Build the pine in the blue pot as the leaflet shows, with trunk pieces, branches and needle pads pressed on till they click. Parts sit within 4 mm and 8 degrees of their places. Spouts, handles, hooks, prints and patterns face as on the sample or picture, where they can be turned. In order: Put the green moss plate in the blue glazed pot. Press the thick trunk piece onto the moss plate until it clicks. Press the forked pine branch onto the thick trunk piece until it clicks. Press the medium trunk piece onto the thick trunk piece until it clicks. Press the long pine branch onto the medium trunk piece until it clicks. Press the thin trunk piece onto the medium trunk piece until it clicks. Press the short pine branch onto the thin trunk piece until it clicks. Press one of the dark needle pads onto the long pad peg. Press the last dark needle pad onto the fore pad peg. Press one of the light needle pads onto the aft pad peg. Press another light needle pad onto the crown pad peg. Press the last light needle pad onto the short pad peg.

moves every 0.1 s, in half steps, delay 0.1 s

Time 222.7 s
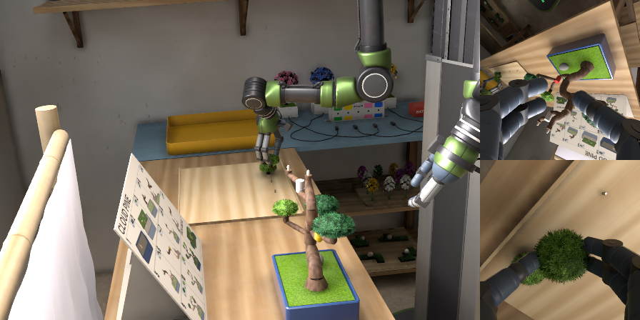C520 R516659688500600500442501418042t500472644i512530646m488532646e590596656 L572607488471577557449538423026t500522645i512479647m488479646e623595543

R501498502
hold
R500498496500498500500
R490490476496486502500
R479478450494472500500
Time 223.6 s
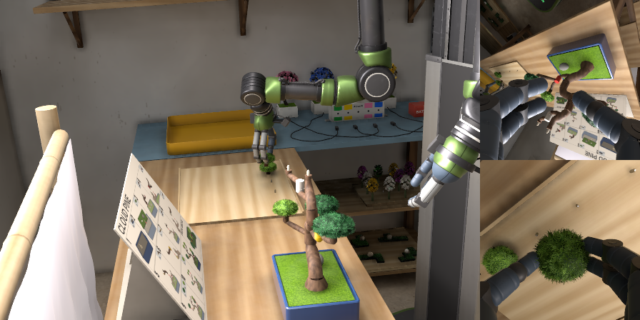C520 R510652674500600495467495406042t500472644i512530646m488532646e590596658 L572607488471577557449538423026t500522645i512479647m488479646e623595543

R481440363486420502500
R494438362485416500500
R505438361487414499500
R513438362487412501500
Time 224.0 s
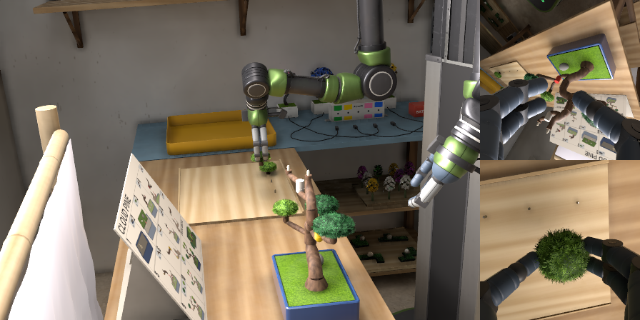C520 R507642650504599489513488402042t500472644i512530646m488532646e590596661 L572607488471577557449538423026t500522645i512479647m488479646e623595543

R523438360490412502500t500528490
R531438361492414501500
R535438362494414502500
R540440364494416502500
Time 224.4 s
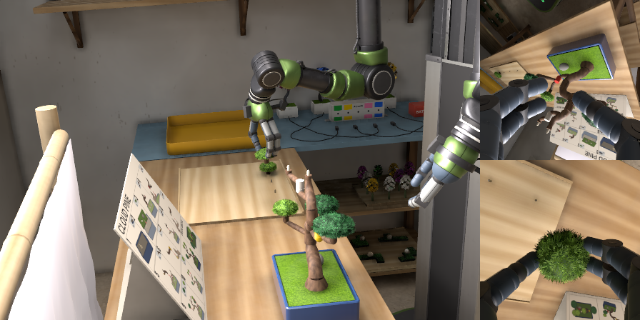C520 R511632626510599488560484422042t500472644i512530646m488532646e587596662 L572607488471577557449538423026t500522645i512479647m488479646e623595543

R542440363495416504500
R542440363495418504500
R540438364496420506500
R539438362496422506500
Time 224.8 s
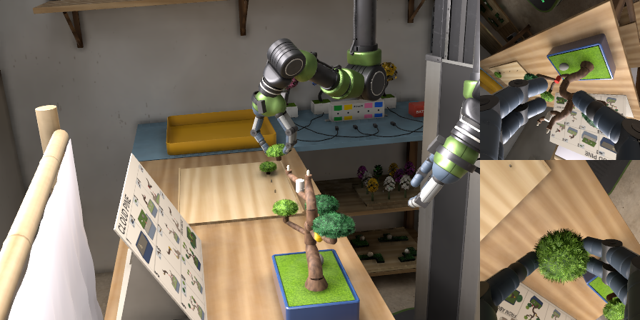C520 R518621602513599492590485460042t500472644i512530646m488532646e580596657 L572607488471577557449538423026t500522645i512479647m488479646e623595543

R538436363497422508500
R533436362499424509500
R529436362498426512500
R524436362498430512500
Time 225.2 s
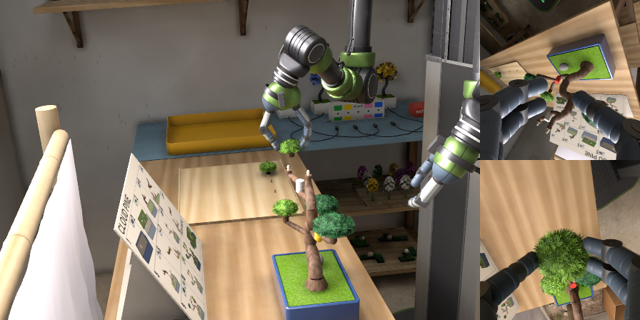C520 R524611579510599498599490504042t500472644i512530646m488532646e573595644 L572607488471577557449538423026t500522645i512479647m488479646e623595543

R519438364497434512500
R515440370497438512500
R509448388498448510500
R505456409497458508500
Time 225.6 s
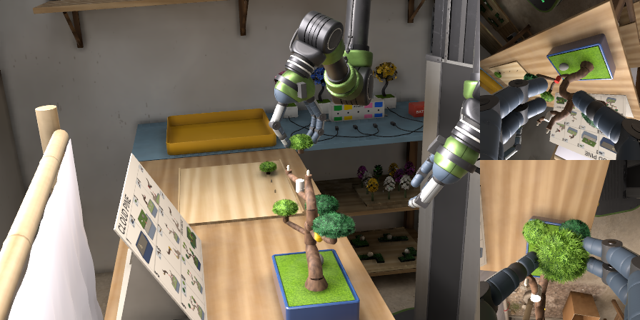C520 R527601555503600500591497542042t500472644i512530646m488532646e569591628 L572607488471577557449538423026t500522645i512479647m488479646e623595543

R501472445498474505500
hold
R501494497
hold
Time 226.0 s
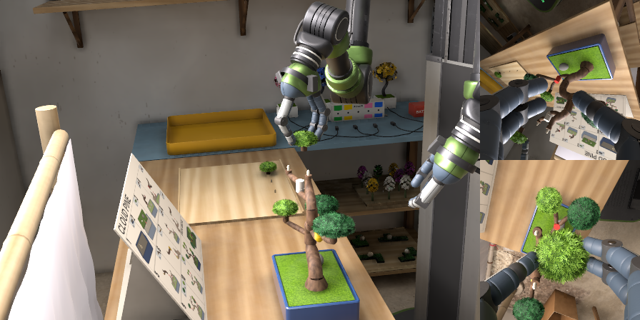C520 R527596545500600500583500556042t500472644i512530646m488532646e567589623 L572607487471577557449538423026t500522645i512479647m488479646e623595543

hold
hold
hold
R500500478
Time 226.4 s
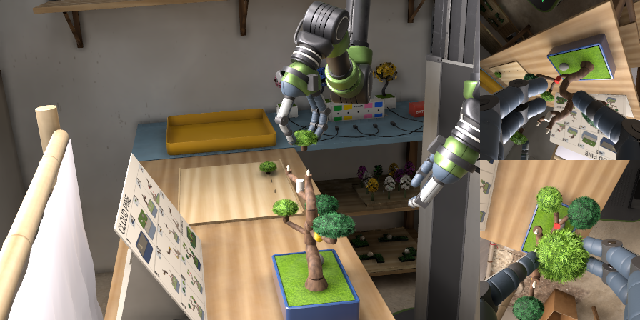C520 R527596545500600499583500556042t500472644i512530646m488532646e567589623 L572607488471577557449538423026t500522645i512479647m488479646e623595543

R499500452
R500500422
R501500409498500501500
R499502411
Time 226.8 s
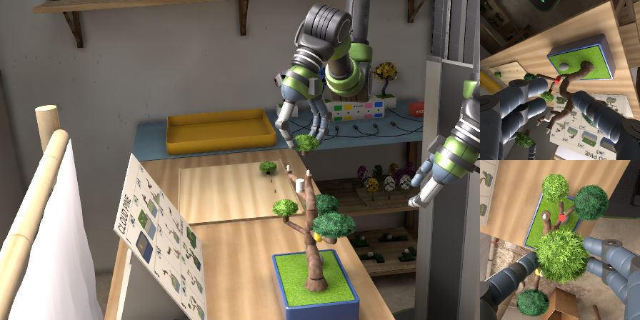C520 R527597534501600499583500555042t500472644i512530646m488532646e566585615 L572607488471577557449538423026t500522645i512479647m488479646e623595543

R500502428498502501500
R500506454
R501512476
R501518493
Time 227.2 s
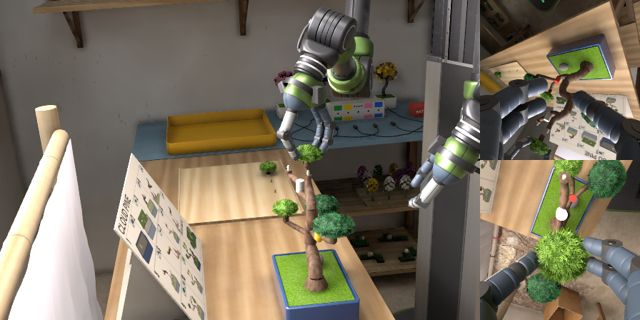C520 R527598524500600499584500555042t500472644i512530646m488532646e565581608 L572607488471577557449538423026t500522645i512479647m488479646e623595543

R502518499
R501520502
R501516502
R501512502
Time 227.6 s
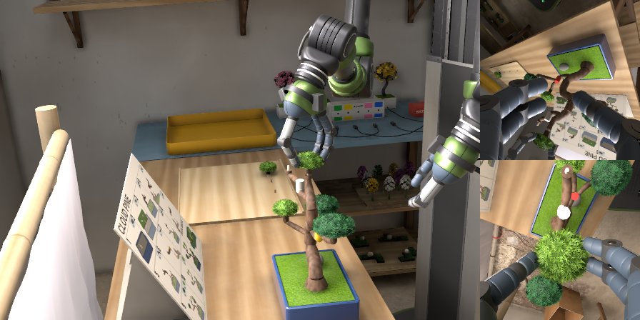C520 R527601523500600499584500555042t500472644i512530646m488532646e565581609 L572607488471577557449538423026t500522645i512479647m488479646e623595543

R502504504
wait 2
R502512504
R502522506
R503532507
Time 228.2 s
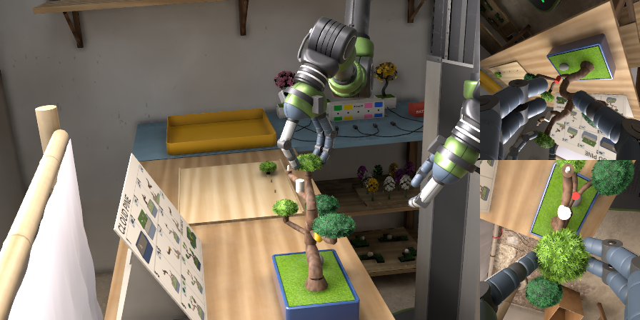C520 R527602523500600498584501555042t500472644i512530646m488532646e565581609 L572607488471577557449538423026t500522645i512479647m488479646e623595543

R504540509t500530488i500475493m500474493
R502544510
R502544510
hold
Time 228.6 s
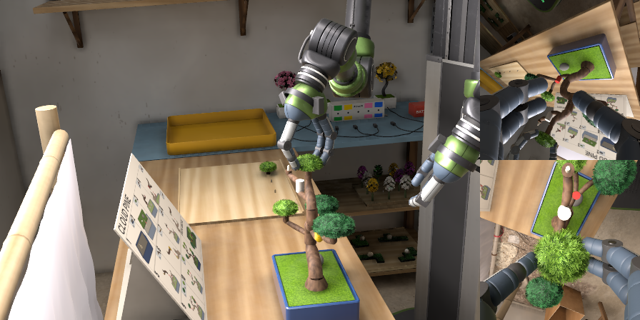C520 R527602524500600497584502555042t500471644i512529645m488531646e565582610 L573607488470577557449537423026t500522645i512479647m488479646e623595543

R503542507
R502532506
R502520504
R502512504
R501504502
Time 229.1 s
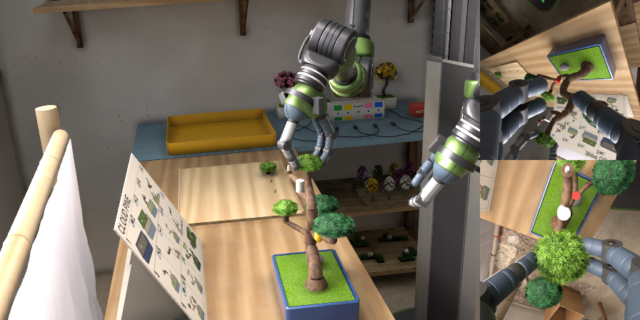C520 R527602524500600498584501555042t500471644i512529646m488531646e565582609 L573607488471577557449538423026t500522645i512479647m488479646e623595543

R501502502
hold
hold
R502500504
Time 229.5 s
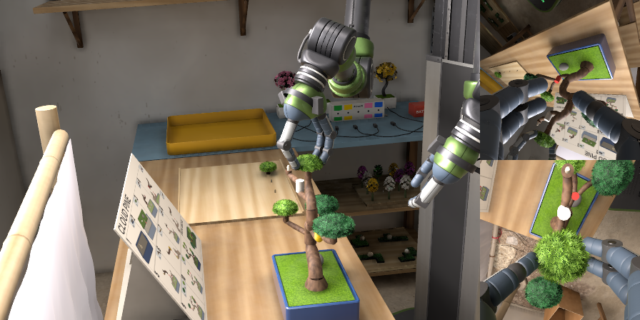C520 R527602523501600499584500555042t500472644i512530646m488532646e565581609 L572607488471577557449538423026t500522645i512479647m488479646e623595543

R502496504
R502494504
R501492502
hold
hold
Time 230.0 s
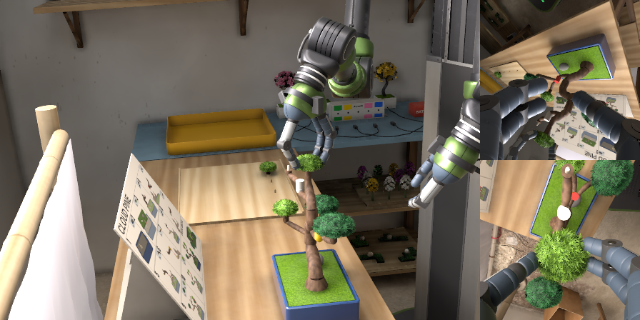C520 R527602523501600499584500555042t500472644i512530646m488532646e565581609 L572607488471577557449538423026t500522645i512479647m488479646e623595543

R502494504t500522493i500481495m500479495
R502496504t500508498i500493499m500493499
Rt500499500i500501500m500501500
Rt500498500i500502500m500502500
Rt500497500i500503500m500503500
R501496502t500497500i500504500m500504500
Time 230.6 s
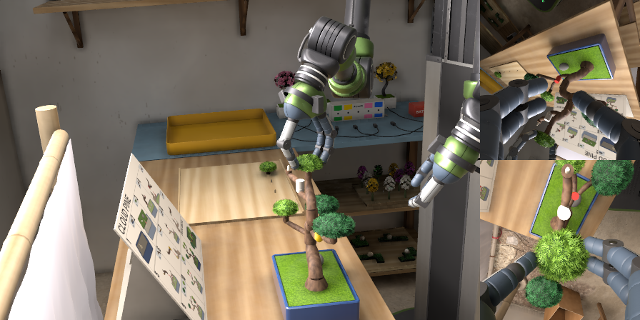C520 R527601523500600499584500555047t500469644i512532647m488534647e565581609 L572607488471577557449538423026t500522645i512479647m488479646e623595543

R502486504t500494501i500505500m500505500
R500474504t500494501m500502500
R499460509m500501500
R498454516501500497500
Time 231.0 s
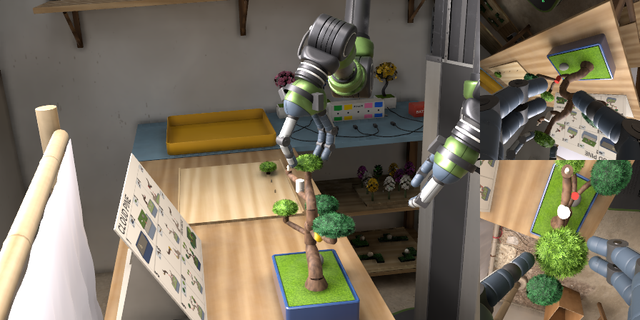C520 R527599524500600499584500555057t500463645i512537647m488538647e565581608 L572607488471577557449538423026t500522645i512479647m488479646e623595543

R494464537506504493500
R491486560510506487500t500497500i500503500m500502500
R484520591514510481500
R480546613517514478500
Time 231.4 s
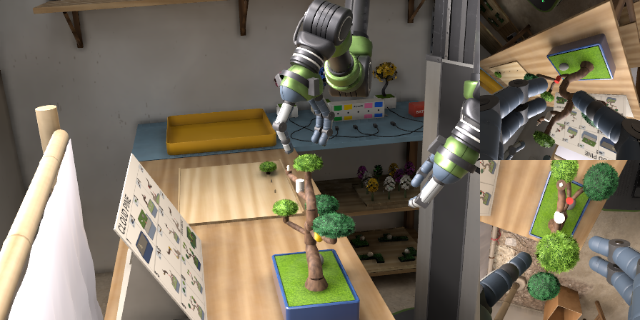C520 R525595532506600503585493552062t500460645i512539647m488539647e563581610 L572607487471577557449538423026t500522645i512479647m488479646e623595543

R476562627516518476500
R475566632517522478500m500501500
R475566636517526478500
R475564636515528479500
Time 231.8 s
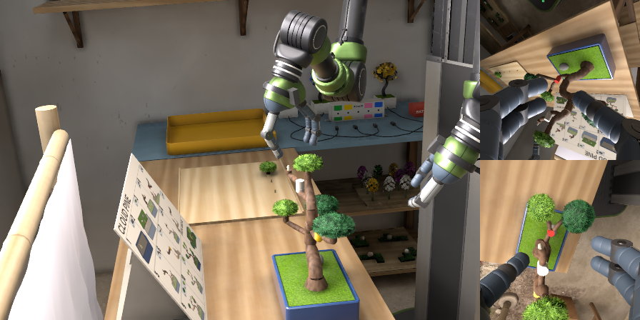C520 R521606554521597511589477540063t500459645i512540646m488540647e562588623 L572607488471577557449538423026t500522645i512479647m488479646e623595543

R476562638513532479500
R477560640512536482500
R477558642511540485500
R480556643510544487500
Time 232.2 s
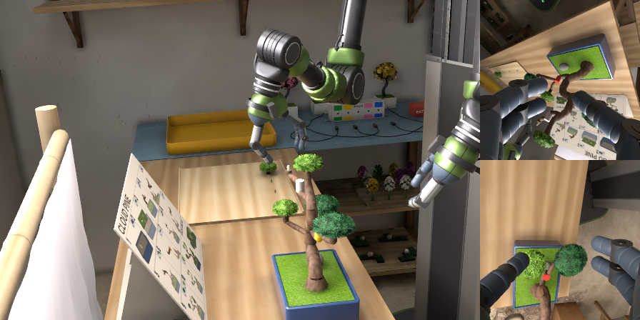C520 R518615575533594512591465522063t500459645i512540646m488540647e564592637 L572607488471577557449538423026t500522645i512479647m488479646e623595543

R481556645509550490500
R483554644508556492500
R483556646508560494500
R485554645509564496500
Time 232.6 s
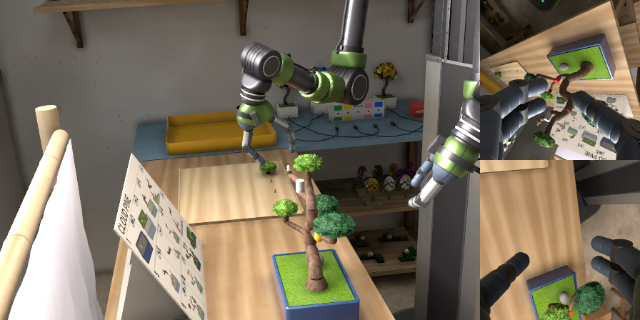C520 R514624599542591504591459492063t500459645i512540646m488540647e570596649 L572607488471577557449538423026t500522645i512479647m488479646e623595543

R485554645510570498500
R487554644511574500500
R489554644512578503500
R492554645515582505500
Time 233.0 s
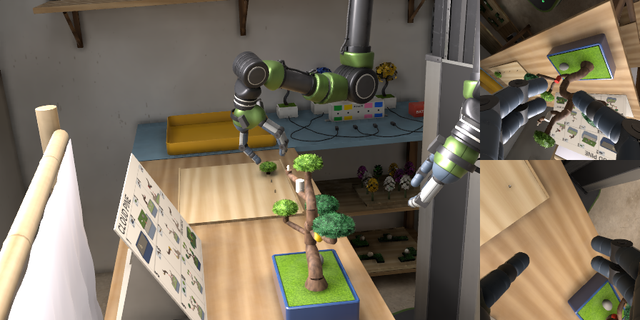C520 R512634623543590491578458454063t500459645i512540646m488540647e579596657 L572607488471577557449538423026t500522645i512479647m488479646e623595543

R492554645516584506500
R492554646518586507500
R496552645519586509500
R499552646522586510500
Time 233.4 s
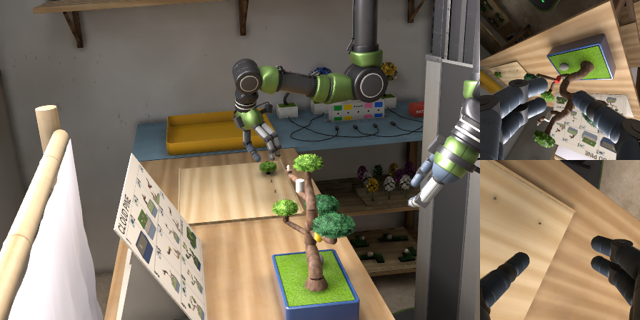C520 R510643648532592479547466418063t500459645i512540646m488540647e585596658 L572607488471577557449538423026t500522645i512479647m488479646e623595543

R500550645524586511500
R505548646526584511500
R509544646529582512500
R514542646531580511500
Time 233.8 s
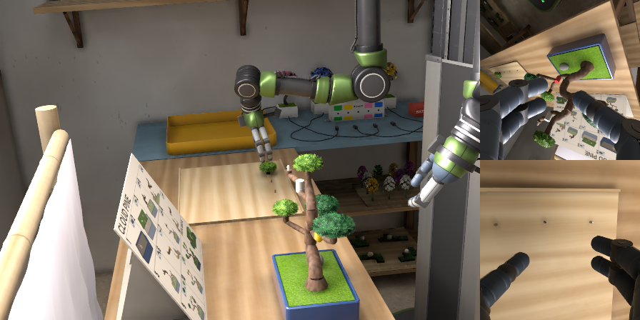C520 R510652672516597479501479402063t500459645i512540646m488540647e587596657 L572607488471577557449538423026t500522645i512479647m488479646e623595543

R517538643531578511500
R521534637530574509500
R522526619527564508500
R520520598524550505500
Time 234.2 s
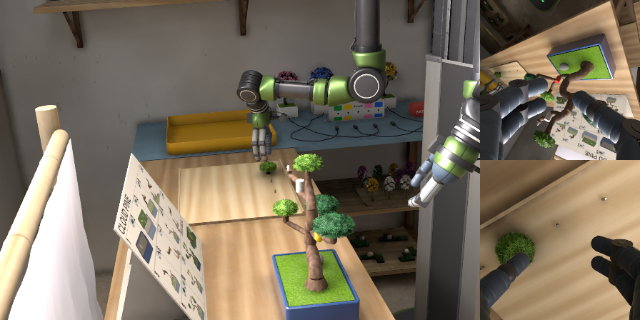C520 R513659696503600491458493409063t500459645i512540646m488540647e584596657 L572607488471577557449538423026t500522645i512479647m488479646e623595543

R511512563517532504500
hold
hold
hold
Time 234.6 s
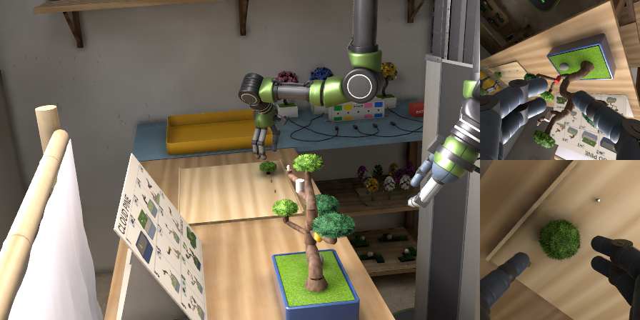C520 R514661707500600500442500418063t500459645i512540646m488540647e582596657 L572607488471577557449538423026t500522645i512479647m488479646e623595543

hold
R501514502
R501532502
R503548501
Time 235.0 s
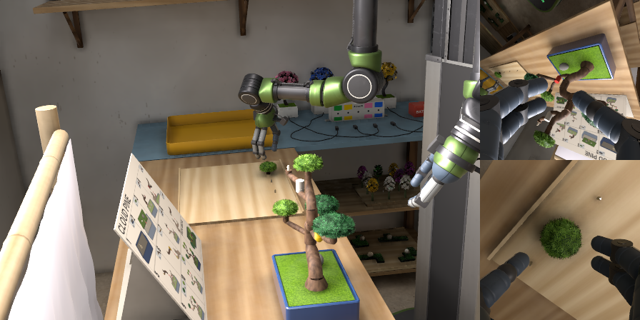C520 R514662707500600500442500418063t500459645i512540646m488540647e582596657 L572607488471577557449538423026t500522645i512479647m488479646e623595543

R502552499t500504500i500496500m500496500
R502546499t500505500i500495500m500495500
R502536499i500495500m500495500
R503522501t500505500i500495500m500495500
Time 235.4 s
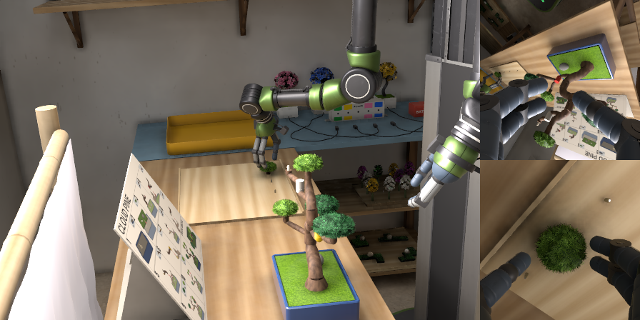C520 R514671707500600500442500418056t500463645i512536647m488536647e581596658 L572607488471577557449538423026t500522645i512479647m488479646e623595543

Rt500505500i500495500m500495500
Rt500505500i500495500m500495500
Rt500505500i500495500m500495500
Rt500500501i500495500m500499500
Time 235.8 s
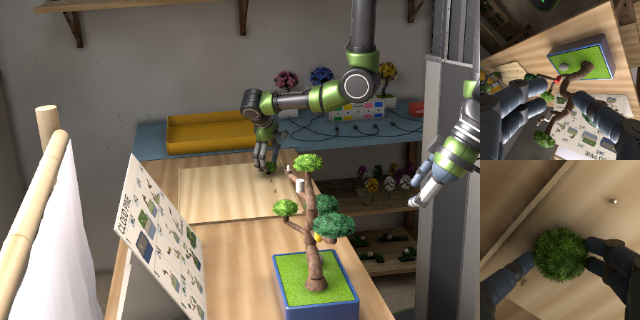C520 R514672707500600500442500418047t500468645i512532647m488532647e581596658 L572607488471577557449538423026t500522645i512479647m488479646e623595543

Rt500506499i500496499m500495499
Rt500518495i500487497m500486497
R503498501t500530488i500478493m500477493
R501490502t500531487i500476492m500474492
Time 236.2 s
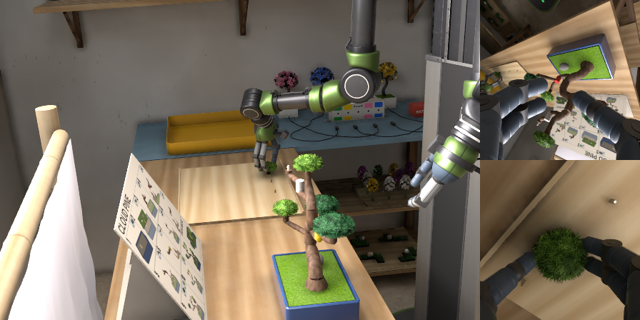C520 R514672707500600500442500418044t500470645i512530646m488531647e581596658 L572607488471577557449538423026t500522645i512479647m488479646e623595543

R501480502t500531488i500474492m500473492
R500462500t500529489
R502446499
R502436499
